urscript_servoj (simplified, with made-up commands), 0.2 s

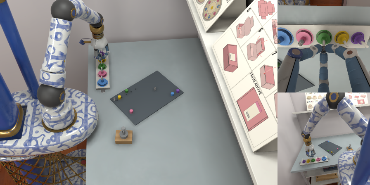R joints -67 35 -2 102 1 44 4, 254 430 90, 0 0 -100, 49 87 0, 8, tips 0 -12 146, 10 6 146, -10 6 146. Torso joints 554. Base. Camera 337 -819 1220, 7 65 -76, 99 -10 0
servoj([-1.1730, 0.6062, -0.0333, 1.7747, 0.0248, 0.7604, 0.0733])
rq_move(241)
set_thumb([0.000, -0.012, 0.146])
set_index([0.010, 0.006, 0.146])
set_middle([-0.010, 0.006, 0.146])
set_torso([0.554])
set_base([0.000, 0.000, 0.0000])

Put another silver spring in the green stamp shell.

servoj([-1.1722, 0.6145, -0.0325, 1.7780, 0.0247, 0.7489, 0.0729])
rq_move(255)
set_thumb([0.000, -0.007, 0.143])
set_index([0.003, 0.001, 0.142])
set_middle([-0.004, 0.002, 0.143])
set_base([0.000, 0.000, 0.0002])
